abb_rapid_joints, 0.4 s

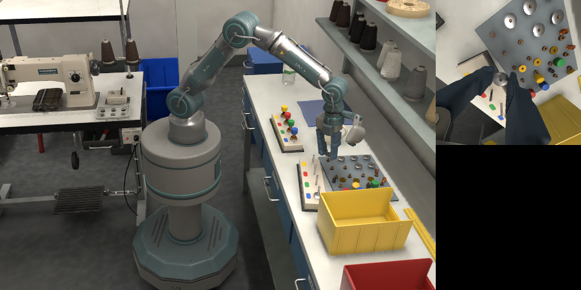R joints 21 30 89 -3 54 108, 600 -234 96, 9 -8 -99, 78 -61 13, 28. Torso joints 14. Camera 357 -1580 1025, -10 82 -56, 99 12 0
MoveAbsJ [21.3,30.0,89.1,-3.1,54.0,108.3], vmax, fine, tool0;
g_MoveTo 27.7;
Set_torso [14.0];

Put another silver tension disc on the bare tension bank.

MoveAbsJ [30.5,30.2,87.0,-1.5,55.1,96.1], vmax, fine, tool0;
g_MoveTo 22.6;
